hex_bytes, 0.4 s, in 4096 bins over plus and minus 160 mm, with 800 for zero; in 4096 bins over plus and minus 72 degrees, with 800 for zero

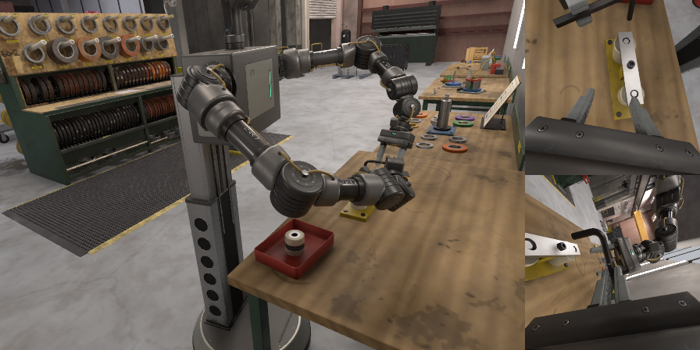R 378 409 968, 26 0 97, 10 -99 -3, 8. L 416 456 1081, -38 85 -37, -63 5 78, 60. Base. Camera 592, -3 40 92, 100 7 0

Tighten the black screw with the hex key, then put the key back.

7786C3A71802816869FFF6C577572785793571B751800800800
